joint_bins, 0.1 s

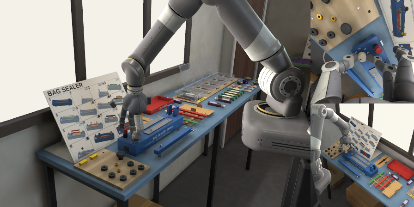R joints -21 35 -22 110 8 44 28, 577 23 78, 1 -2 -100, 62 -79 2, 20, tips 0 -23 174, 30 95 176, 0 20 177, -30 104 173. Torso joints 770. Base. Camera 196 1032 595, 27 -90 -34, -96 -29 3

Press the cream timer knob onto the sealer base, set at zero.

128 129 129 128 129 127 128 9 128 128 128 128 128 128 128 128 128 128 128 128 128 128 128 128
